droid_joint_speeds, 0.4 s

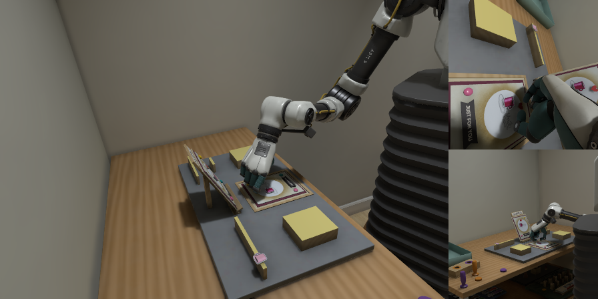R joints 2 24 106 24 -70 -20, 453 -345 33, 4 -21 -98, 92 39 -5, 8, tips 18 31 106, 18 63 108, 6 44 74, -10 40 66, -21 39 59. Torso joints 387. Base. Camera 917 70 484, -57 -68 -46, -73 68 -9

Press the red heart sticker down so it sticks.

[-0.10, 0.07, 0.02, 0.05, 0.08, 0.03, 0.92, 0.000, 0.000, 0.000, 0.000, 0.000, 0.000, 0.000, 0.000, 0.000, 0.000, 0.000, 0.000, 0.000, 0.000, 0.000, 0.000, 0.000, 0.000, 0.000]
